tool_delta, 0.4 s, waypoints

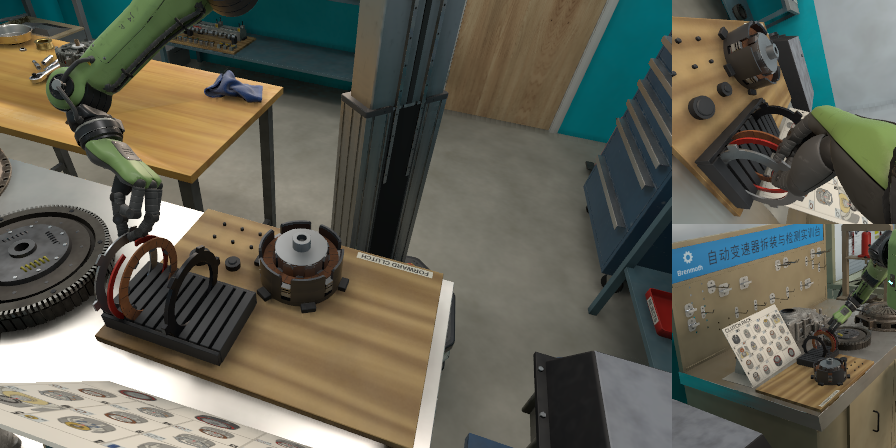R -289 470 490, -11 81 -58, 96 -6 -27, 7, tips 15 36 124, 23 58 126, 6 58 125, -10 40 66. Base. Camera 617, 5 66 75, 100 -7 0

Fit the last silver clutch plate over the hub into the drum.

R500499502500500500493t500505500i500494499m500496500r500500500 B500500500
